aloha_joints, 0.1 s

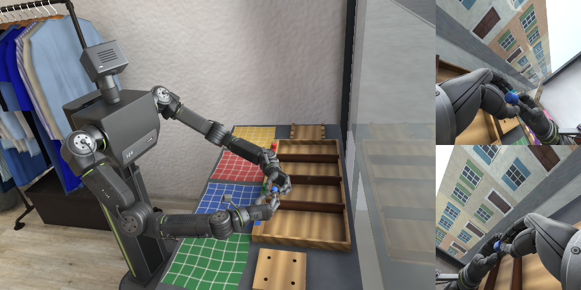R joints 37 7 -28 62 106 -33 6, 652 35 170, 0 100 0, 100 0 0, 2, tips 13 31 104, 20 45 105, 5 47 105, -8 35 51, -18 34 46. L joints 40 24 -39 64 134 -33 -5, 651 65 169, 0 -100 0, -100 0 0, 35, tips 13 -15 104, 20 -63 105, 5 -63 105, -8 -34 56, -18 -33 51. Torso joints 741. Base. Camera 991 -697 844, -50 71 -49, 85 50 -15
[0.694, 0.424, -0.685, 1.115, 2.346, -0.580, -0.086, 0.43, 0.013, -0.015, 0.104, 0.020, -0.063, 0.105, 0.005, -0.063, 0.105, -0.008, -0.034, 0.056, -0.018, -0.033, 0.051, 0.643, 0.120, -0.482, 1.080, 1.853, -0.572, 0.103, 0.03, 0.013, 0.031, 0.104, 0.020, 0.045, 0.105, 0.005, 0.047, 0.105, -0.008, 0.035, 0.051, -0.018, 0.034, 0.046, 0.741, 0.000, 0.000, 0.000]

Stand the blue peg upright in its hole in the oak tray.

[0.694, 0.424, -0.686, 1.116, 2.346, -0.578, -0.085, 0.42, 0.013, -0.016, 0.104, 0.020, -0.061, 0.105, 0.005, -0.062, 0.105, -0.008, -0.034, 0.056, -0.018, -0.033, 0.051, 0.643, 0.120, -0.481, 1.080, 1.853, -0.572, 0.103, 0.00, 0.013, 0.034, 0.103, 0.019, 0.045, 0.105, 0.005, 0.045, 0.104, -0.008, 0.035, 0.051, -0.018, 0.034, 0.046, 0.741, 0.000, 0.000, 0.000]
